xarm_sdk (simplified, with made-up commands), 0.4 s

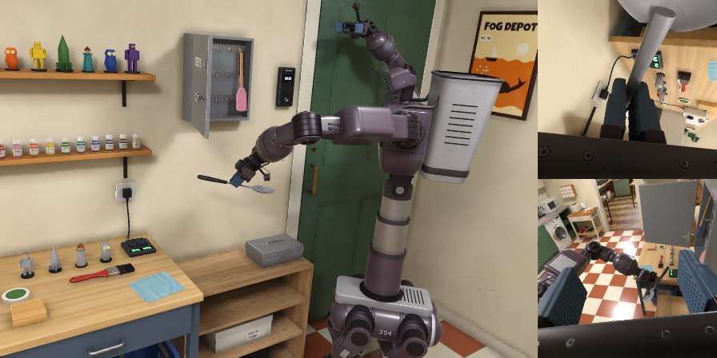R 335 -264 1117, 49 87 -4, 87 -49 0, 94. L 700 183 466, 61 1 -79, -29 93 -21, 8. Camera 252 1934 1043, 17 -94 -29, -98 -19 7
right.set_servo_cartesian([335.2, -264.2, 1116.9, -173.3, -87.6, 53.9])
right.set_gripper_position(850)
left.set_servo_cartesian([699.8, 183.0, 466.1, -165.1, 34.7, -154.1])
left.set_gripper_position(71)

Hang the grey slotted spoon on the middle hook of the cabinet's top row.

right.set_servo_cartesian([335.5, -264.4, 1116.9, -173.0, -87.6, 53.6])
left.set_servo_cartesian([704.7, 162.5, 576.2, -155.6, 48.0, -168.3])
left.set_gripper_position(0)
